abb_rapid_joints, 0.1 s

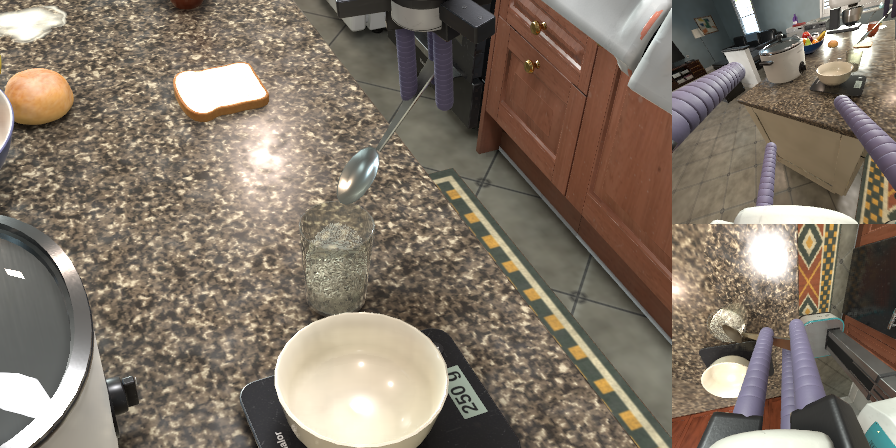R joints 107 -4 -93 78 104 -119 10, 514 -613 222, -17 -8 -98, -72 -67 18, 24. L joints 101 61 74 127 -2 12 87, 609 32 229, 57 -81 -12, -82 -57 0, 116. Torso joints 733. Camera 902 76 735, -29 -69 -66, -92 38 1
T_ROB_R: MoveAbsJ [106.7,-3.7,-93.4,78.1,104.5,-118.6,9.9], vmax, fine, tool0;
T_ROB_R: g_MoveTo 24.2;
T_ROB_L: MoveAbsJ [101.4,60.9,74.5,127.0,-1.7,11.8,87.4], vmax, fine, tool0;
T_ROB_L: g_MoveTo 116.0;
Set_torso [733.2];

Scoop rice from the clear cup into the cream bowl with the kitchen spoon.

T_ROB_R: MoveAbsJ [104.0,-2.9,-91.5,69.7,99.8,-121.0,18.4], vmax, fine, tool0;
T_ROB_R: g_MoveTo 0.0;
T_ROB_L: MoveAbsJ [101.4,60.8,74.5,126.9,-1.6,11.7,87.5], vmax, fine, tool0;
